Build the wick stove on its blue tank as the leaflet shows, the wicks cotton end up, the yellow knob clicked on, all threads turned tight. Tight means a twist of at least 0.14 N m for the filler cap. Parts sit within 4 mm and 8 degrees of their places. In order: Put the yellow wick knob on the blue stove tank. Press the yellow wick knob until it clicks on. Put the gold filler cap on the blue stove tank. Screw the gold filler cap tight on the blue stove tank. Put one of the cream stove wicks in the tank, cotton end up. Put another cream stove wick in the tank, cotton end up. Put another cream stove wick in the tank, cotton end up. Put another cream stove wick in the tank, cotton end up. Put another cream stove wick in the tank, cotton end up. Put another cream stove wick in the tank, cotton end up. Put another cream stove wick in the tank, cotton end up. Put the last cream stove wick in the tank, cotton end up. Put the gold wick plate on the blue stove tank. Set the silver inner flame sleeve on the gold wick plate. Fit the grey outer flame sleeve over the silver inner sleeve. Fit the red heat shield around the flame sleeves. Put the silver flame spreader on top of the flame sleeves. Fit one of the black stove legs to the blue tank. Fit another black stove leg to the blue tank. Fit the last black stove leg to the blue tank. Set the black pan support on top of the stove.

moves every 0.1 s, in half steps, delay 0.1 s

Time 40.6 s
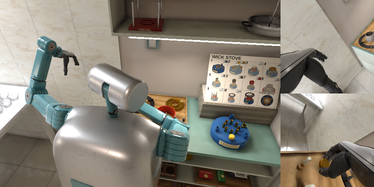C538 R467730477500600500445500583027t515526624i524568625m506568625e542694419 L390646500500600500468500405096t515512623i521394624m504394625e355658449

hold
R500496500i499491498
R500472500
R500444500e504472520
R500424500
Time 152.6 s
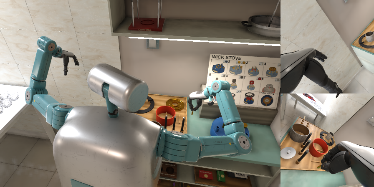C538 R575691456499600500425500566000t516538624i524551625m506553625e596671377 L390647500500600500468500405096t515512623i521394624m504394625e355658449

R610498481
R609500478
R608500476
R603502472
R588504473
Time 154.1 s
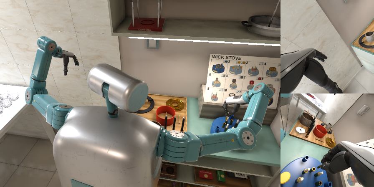C538 R616692446500600499425500566000t516538624i524551625m506553625e597663380 L390647500500600500468500405096t515512623i521394624m504394625e355658449

R500532494
R499528497
R500530500
R499534502e500506494
R499536502
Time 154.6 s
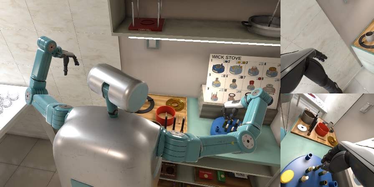C538 R616701445500600499425500566000t516538624i524551625m506553625e597667377 L390647500500600500468500405096t515512623i521394624m504394625e355658449

R499534502
R499524502
hold
hold
hold
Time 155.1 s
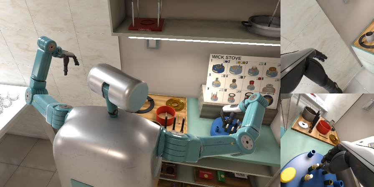C538 R616707445499600499425500566000t516538624i524551625m506553625e596669377 L390647500500600500468500405096t515512623i521394624m504394625e355658449

R500498500t500501500m500499500
R500496500t500501500i500500501m500499500
Rt500499500i500501500m500501500
R500494500t500498500i500503500m500502500
R497468501t500497500i500503500m500503500
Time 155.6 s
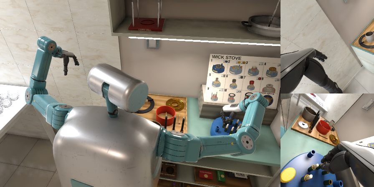C538 R616706445500600499425500566000t516537625i524551626m506554626e596668377 L390647500500600500468500405096t515512623i521394624m504394625e355658449

R488442504t500497500i501506501m500503500
R462434512500498500500t500492500i501514501m500509500
R433444522500496500500t500494500
R410464528500494500500i500511500
R397482530502494501500i500505499
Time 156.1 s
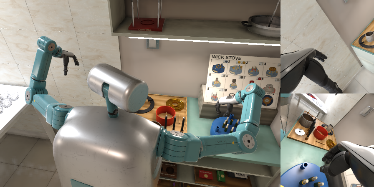C538 R606692449500600499424501564018t515529625i524561627m506563626e597666377 L390647500500600500468500405096t515512623i521394624m504394625e355658449

R389492527501494503500
R388494523
R389494521499496502500e494512511
R388494519500494500500
R387494516502494501500
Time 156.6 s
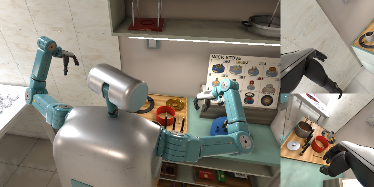C538 R577690455500600499421501561021t515529625i524564626m506564626e595670378 L390647500500600500468500405096t515512623i521394624m504394625e355658449

R387494514501494503500
R389496510499494502500
R387500508499494502500
R386502505
R387506503502496501500
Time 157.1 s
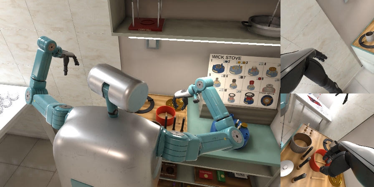C538 R546689458500600499418501557021t515529625i524564626m506564626e591674388 L390647500500600500468500405096t515512623i521394624m504394625e355658450

R388510500502494501500
R389512498499494502500
R387514495499494502500
R388518493502494501500
R389520491502494501500
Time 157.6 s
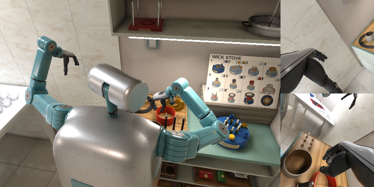C538 R516692457500600499415501553021t515529625i524564626m506564626e582679401 L390647500500600500468500405096t515512623i521394624m504394625e355658450

R389522490
R391526486499496502500
R393530484500494500500
R395536481500494500500
R395540479502494501500
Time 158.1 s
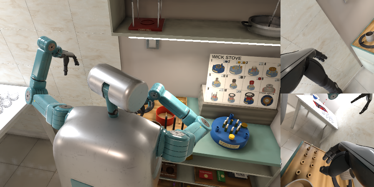C538 R487699453501600500413501548021t515529625i524564626m506564626e566684413 L390647500500600500468500405096t515512623i521394624m504394625e355658450

R398544476501494503500
R405548474
R426548477500496500500
R447542482502496501500
R472526490
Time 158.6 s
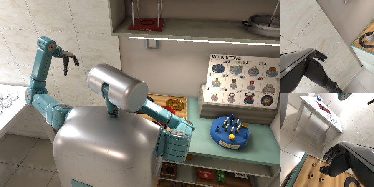C538 R463711447501600500410501545021t515529625i524564626m506564626e549692418 L390647500500600500468500405096t515512623i521394624m504394625e355658450

hold
hold
hold
R499512504t500507500i500494500m500494500
R497526508498500499500
R500532506i500493499m500494499
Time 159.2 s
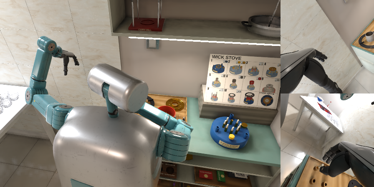C538 R461715447500600501410500544018t515530625i524563626m506563626e546694418 L390646500500600500468500405096t515512623i521394624m504394625e355658450

R499528502t500506499i499493499m500494499
R500516500t500505500i500494500m500494500
Rt500505500i500495500m500495500
Rt500501500
Rt500502499i499499499m500500499
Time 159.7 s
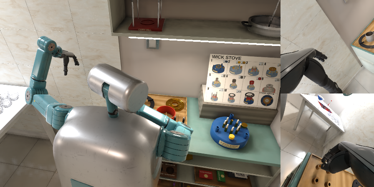C538 R460720447500600500410500544000t516539625i524554626m506554626e546696416 L390647500500600500468500405096t515512623i521394624m504394625e355658449

hold
Rt500505499i499498500m500497499
Rt500504499
R500496500
R502474501
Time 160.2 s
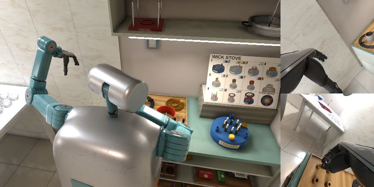C538 R460720447500600500410500544000t516539625i524553626m506553626e546696416 L390647500500600500468500405096t515512623i521394624m504394625e355658450

R504446501500502500500
R517422506500506500500
R534416512500512500500
R563434520500518500500
R588458526500522500500
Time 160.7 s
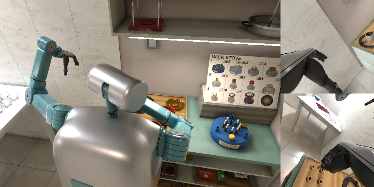C538 R466703449500600500413500550000t516539625i524553626m506553626e550688420 L390647500500600500468500405096t515512623i521394624m504394625e355658449

R603474527500524500500
R605482526500524500500
R605484521498524499500
R605484519499524497500
R605482519501524498500
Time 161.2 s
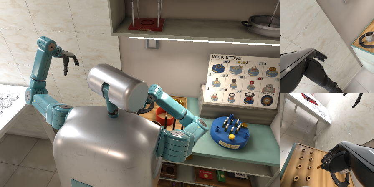C538 R490697455499600500425500566000t516539625i524553626m506553626e565686413 L390647500500600500468500405096t515512623i521394624m504394625e355658449

R606482517500524500500
R607482514500522500500
R606484511500522500500
R606484511499524497500
R607484509499524497500
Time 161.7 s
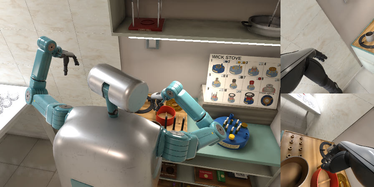C538 R519693460499600500441499581000t516539625i524553626m506553626e581681400 L390647500500600500468500405096t515512623i521394624m504394625e355658449

R607484507500524500500
R609486504500522500500
R609486502501522498500
R608488501501524498500
R608488499500524500500
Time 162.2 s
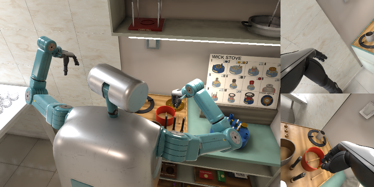C538 R548688461500600500459500591000t516539625i524553626m506553626e591676387 L390647500500600500468500405096t515512623i521394624m504394625e355658449

R609488497500524500500
R608488495500524500500
R606490492498522499500
R607492490499522497500
R608494488501524498500
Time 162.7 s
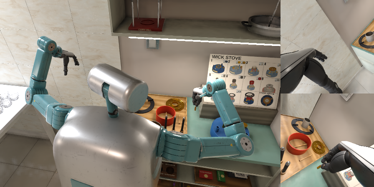C538 R577685461499600500480500598000t516539625i524553626m506553626e596671376 L390647500500600500468500405096t515512623i521394624m504394625e355658449

R608494486501524498500
R609494485501524498500
R608498482500524500500
R606502479500522500500
R605508477501522498500
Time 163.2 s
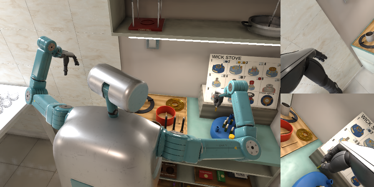C538 R606684457499600500502500600000t516539625i524553626m506553626e598666369 L390647500500600500468500405096t515512623i521394624m504394625e355658449

R600516475501522498500
R575528477499520497500
R549534485499514497500
R523524493500508500500
R507510498
